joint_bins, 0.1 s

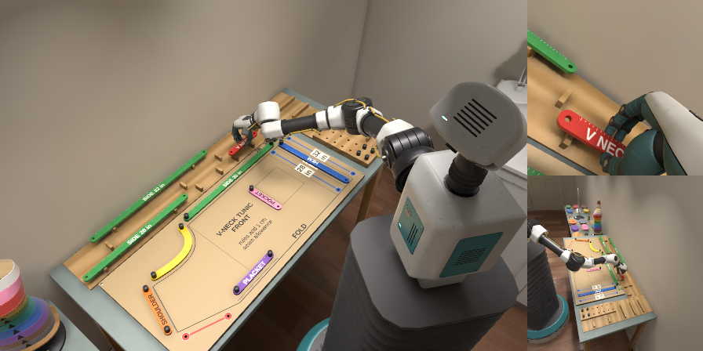R joints -14 65 71 38 -38 52, 341 -732 53, 3 -3 -100, 64 -77 4, 19, tips 15 29 124, 24 63 125, 6 63 125, -9 41 58, -21 40 52. Torso joints 405. Base. Camera 500 497 1248, -13 -65 -75, -98 19 0

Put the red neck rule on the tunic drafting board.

113 138 142 120 123 159 11 128 128 128 128 128 128 128 128 128 128 128 128 128 128 128 128 128 128 128
